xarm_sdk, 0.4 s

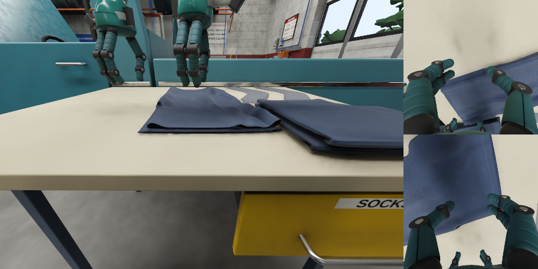R 514 9 895, 1 0 -100, -96 29 -1, 60, tips 0 -39 145, 12 38 146, -12 38 146. L 580 186 892, 0 0 -100, 94 -34 0, 60, tips 0 39 146, 12 -38 147, -12 -38 147. Base. Head 0 26. Camera 185 0 918, 90 0 -43, 0 -100 0
right.set_servo_cartesian([514.4, 8.7, 895.3, -179.7, 0.2, -106.9])
right.set_gripper_position(405)
right.move_thumb(0.0, -38.8, 145.3)
right.move_index(11.5, 38.2, 146.3)
right.move_middle(-11.5, 38.4, 146.2)
left.set_servo_cartesian([579.9, 186.2, 891.9, 179.9, -0.1, 70.0])
left.set_gripper_position(406)
left.move_thumb(0.0, 39.0, 145.6)
left.move_index(11.5, -38.4, 146.7)
left.move_middle(-11.5, -38.2, 146.5)
base.move(0.0, 0.0, 0.0)
head.move(0.0, 25.8)

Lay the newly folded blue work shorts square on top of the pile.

right.set_servo_cartesian([564.4, -32.8, 899.1, -179.4, 0.3, -99.3])
right.set_gripper_position(406)
right.move_thumb(0.0, -39.4, 145.3)
right.move_index(11.5, 37.5, 146.3)
right.move_middle(-11.5, 37.9, 146.4)
left.set_servo_cartesian([599.9, 150.7, 893.9, 180.0, -0.1, 78.9])
left.set_gripper_position(407)
left.move_thumb(0.0, 38.7, 145.5)
left.move_index(11.5, -37.9, 146.7)
left.move_middle(-11.5, -37.8, 146.5)
base.move(0.1, 0.1, 0.0)
